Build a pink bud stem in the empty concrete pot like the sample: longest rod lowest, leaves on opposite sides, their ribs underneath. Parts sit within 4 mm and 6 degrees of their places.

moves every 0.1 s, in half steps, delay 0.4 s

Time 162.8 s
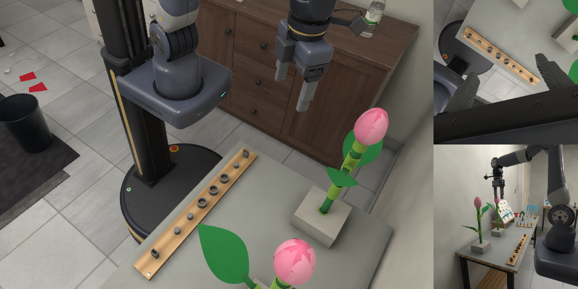C550 R539606368499600498530499405085e486535434

hold
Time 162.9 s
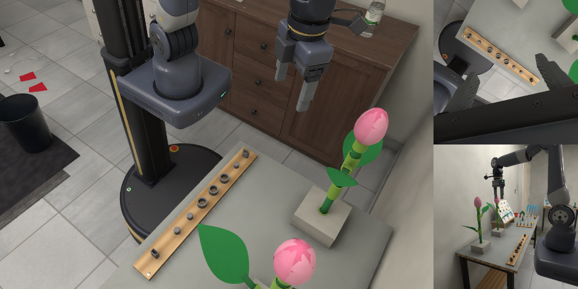C550 R539606368499600498530499405085e486535434

done
